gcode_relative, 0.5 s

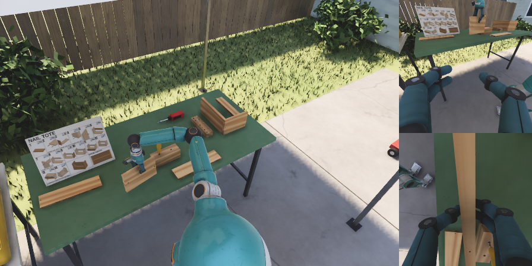R 452 -478 150, -1 0 -100, 74 -67 -1, 11, tips 0 -12 144, 12 16 146, -12 16 146. L 474 210 94, 13 -96 -26, -99 -13 -4, 50, tips 0 34 146, 12 -33 146, -12 -33 146. Base. Camera 94 464 1359, 3 -73 -68, -100 -8 5

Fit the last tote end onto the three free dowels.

T1 G91 G1 X-56.8 Y0.8 Z97.9 A0.0 B0.0 C0.0 S0.2
T2 G91 G1 X0.0 Y0.0 Z0.0 A0.0 B0.0 C0.0 S50.1
